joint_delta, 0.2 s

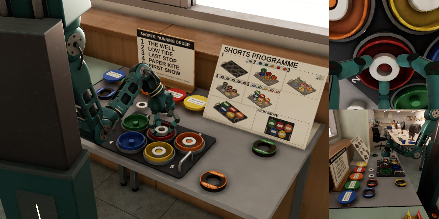R joints 19 8 110 -35 -96 -127, 399 -178 39, 0 0 -100, -11 99 0, 46, tips 0 -30 152, 27 16 152, -27 16 152. Torso joints 658. Base. Camera -874 -559 954, 81 24 -53, 26 -96 -2

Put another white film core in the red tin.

R500498499500503502501t500499500i501500500m500500500 B500500500
